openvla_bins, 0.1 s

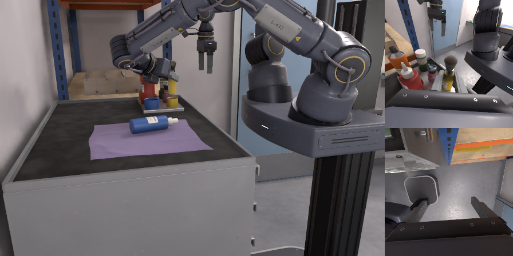R 55 -252 1387, 0 96 29, -26 -28 92, 110. L -67 -161 1032, 49 16 86, 85 15 -51, 24. Base. Camera 1216, 0 -96 -29

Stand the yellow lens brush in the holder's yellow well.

128 128 128 128 128 128 255 128 128 129 129 130 127 38 128 128 128
